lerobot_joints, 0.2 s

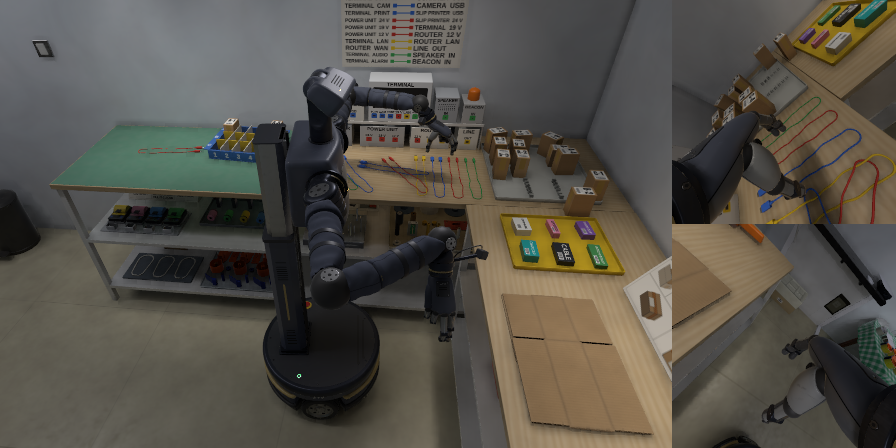R joints 108 88 -105 122 67 -108 119, 383 -479 160, -1 13 -99, 0 -99 -13, 90, tips 15 -6 124, 24 99 126, 7 99 125, -10 40 66, -21 40 59. L joints 95 85 -96 104 84 -52 10, 519 436 154, 0 0 -100, -98 19 0, 86, tips 15 4 124, 23 -97 125, 6 -97 125, -10 -40 66, -22 -39 59. Torso joints 674. Base. Camera 153 -1240 1091, -4 78 -62, 100 3 -3
{"right_j1.pos": 107.7, "right_j2.pos": 88.3, "right_j3.pos": -105.4, "right_j4.pos": 121.6, "right_j5.pos": 66.5, "right_j6.pos": -107.6, "right_j7.pos": 118.9, "right_grip.pos": 94, "right_thumb_x.pos": 15.0, "right_thumb_y.pos": -5.8, "right_thumb_z.pos": 124.3, "right_index_x.pos": 23.9, "right_index_y.pos": 99.3, "right_index_z.pos": 125.6, "right_middle_x.pos": 6.5, "right_middle_y.pos": 99.5, "right_middle_z.pos": 125.2, "right_ring_x.pos": -10.2, "right_ring_y.pos": 40.2, "right_ring_z.pos": 65.9, "right_little_x.pos": -21.3, "right_little_y.pos": 39.6, "right_little_z.pos": 58.9, "left_j1.pos": 94.5, "left_j2.pos": 84.9, "left_j3.pos": -95.8, "left_j4.pos": 103.8, "left_j5.pos": 84.1, "left_j6.pos": -52.1, "left_j7.pos": 10.0, "left_grip.pos": 90, "left_thumb_x.pos": 15.3, "left_thumb_y.pos": 4.1, "left_thumb_z.pos": 124.2, "left_index_x.pos": 23.2, "left_index_y.pos": -96.8, "left_index_z.pos": 125.2, "left_middle_x.pos": 6.5, "left_middle_y.pos": -97.3, "left_middle_z.pos": 125.2, "left_ring_x.pos": -9.9, "left_ring_y.pos": -40.5, "left_ring_z.pos": 65.6, "left_little_x.pos": -21.5, "left_little_y.pos": -39.3, "left_little_z.pos": 59.1, "t1.pos": 674.3, "forward.pos": 0.0, "left.pos": 0.0, "turn_left.pos": 0.0}

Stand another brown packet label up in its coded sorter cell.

{"right_j1.pos": 107.7, "right_j2.pos": 88.3, "right_j3.pos": -105.4, "right_j4.pos": 121.6, "right_j5.pos": 66.5, "right_j6.pos": -107.6, "right_j7.pos": 118.9, "right_grip.pos": 94, "right_thumb_x.pos": 15.1, "right_thumb_y.pos": -5.7, "right_thumb_z.pos": 124.3, "right_index_x.pos": 23.8, "right_index_y.pos": 99.7, "right_index_z.pos": 125.6, "right_middle_x.pos": 6.5, "right_middle_y.pos": 99.8, "right_middle_z.pos": 125.1, "right_ring_x.pos": -10.2, "right_ring_y.pos": 40.1, "right_ring_z.pos": 65.9, "right_little_x.pos": -21.0, "right_little_y.pos": 39.6, "right_little_z.pos": 59.0, "left_j1.pos": 94.5, "left_j2.pos": 85.0, "left_j3.pos": -95.8, "left_j4.pos": 103.9, "left_j5.pos": 84.1, "left_j6.pos": -52.1, "left_j7.pos": 10.0, "left_grip.pos": 89, "left_thumb_x.pos": 15.1, "left_thumb_y.pos": 4.0, "left_thumb_z.pos": 124.2, "left_index_x.pos": 23.1, "left_index_y.pos": -97.0, "left_index_z.pos": 125.2, "left_middle_x.pos": 6.4, "left_middle_y.pos": -96.9, "left_middle_z.pos": 125.2, "left_ring_x.pos": -9.9, "left_ring_y.pos": -40.6, "left_ring_z.pos": 65.3, "left_little_x.pos": -21.1, "left_little_y.pos": -38.6, "left_little_z.pos": 58.4, "t1.pos": 674.3, "forward.pos": 61.3, "left.pos": 0.1, "turn_left.pos": 0.1}
